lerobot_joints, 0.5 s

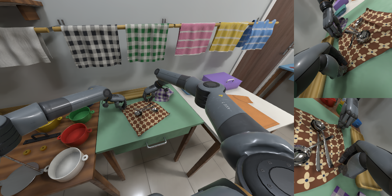R joints 74 45 -77 46 133 -63 -74, 699 -215 796, 1 8 -100, 26 96 8, 7, tips 18 38 122, 25 61 124, 6 62 124, -13 41 63. L joints 79 39 -83 76 107 -39 -26, 662 -3 805, 2 -5 -100, -37 93 -6, 0, tips 17 -43 121, 24 -57 124, 6 -53 122, -14 -43 57. Torso joints 555. Base. Head -17 40. Camera 130 -25 1320, 73 -23 -64, -30 -95 0
{"right_j1.pos": 74.0, "right_j2.pos": 45.3, "right_j3.pos": -76.7, "right_j4.pos": 46.3, "right_j5.pos": 133.1, "right_j6.pos": -62.9, "right_j7.pos": -73.5, "right_grip.pos": 8, "right_thumb_x.pos": 17.5, "right_thumb_y.pos": 37.5, "right_thumb_z.pos": 121.6, "right_index_x.pos": 24.8, "right_index_y.pos": 60.8, "right_index_z.pos": 124.0, "right_middle_x.pos": 5.6, "right_middle_y.pos": 61.7, "right_middle_z.pos": 124.2, "right_ring_x.pos": -13.2, "right_ring_y.pos": 40.6, "right_ring_z.pos": 62.9, "left_j1.pos": 78.6, "left_j2.pos": 39.4, "left_j3.pos": -82.6, "left_j4.pos": 76.0, "left_j5.pos": 106.7, "left_j6.pos": -39.0, "left_j7.pos": -26.3, "left_grip.pos": 0, "left_thumb_x.pos": 17.0, "left_thumb_y.pos": -43.0, "left_thumb_z.pos": 121.0, "left_index_x.pos": 24.4, "left_index_y.pos": -56.7, "left_index_z.pos": 124.0, "left_middle_x.pos": 5.6, "left_middle_y.pos": -52.7, "left_middle_z.pos": 122.2, "left_ring_x.pos": -13.6, "left_ring_y.pos": -42.8, "left_ring_z.pos": 56.6, "t1.pos": 554.9, "forward.pos": 0.0, "left.pos": 0.0, "turn_left.pos": 0.0, "pan.pos": -17.3, "tilt.pos": 40.0}

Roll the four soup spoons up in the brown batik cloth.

{"right_j1.pos": 73.6, "right_j2.pos": 44.6, "right_j3.pos": -76.6, "right_j4.pos": 45.0, "right_j5.pos": 133.0, "right_j6.pos": -63.3, "right_j7.pos": -74.1, "right_grip.pos": 24, "right_thumb_x.pos": 16.3, "right_thumb_y.pos": 24.2, "right_thumb_z.pos": 124.5, "right_index_x.pos": 24.9, "right_index_y.pos": 64.3, "right_index_z.pos": 124.4, "right_middle_x.pos": 5.6, "right_middle_y.pos": 63.2, "right_middle_z.pos": 124.7, "right_ring_x.pos": -13.2, "right_ring_y.pos": 40.6, "right_ring_z.pos": 66.9, "left_j1.pos": 78.6, "left_j2.pos": 39.1, "left_j3.pos": -82.5, "left_j4.pos": 75.5, "left_j5.pos": 106.9, "left_j6.pos": -39.3, "left_j7.pos": -26.6, "left_grip.pos": 0, "left_thumb_x.pos": 20.1, "left_thumb_y.pos": -60.9, "left_thumb_z.pos": 112.9, "left_index_x.pos": 23.4, "left_index_y.pos": -45.4, "left_index_z.pos": 119.8, "left_middle_x.pos": 5.6, "left_middle_y.pos": -46.1, "left_middle_z.pos": 118.9, "left_ring_x.pos": -13.4, "left_ring_y.pos": -42.6, "left_ring_z.pos": 56.5, "t1.pos": 554.5, "forward.pos": 0.0, "left.pos": 0.0, "turn_left.pos": 0.0, "pan.pos": -17.3, "tilt.pos": 40.0}
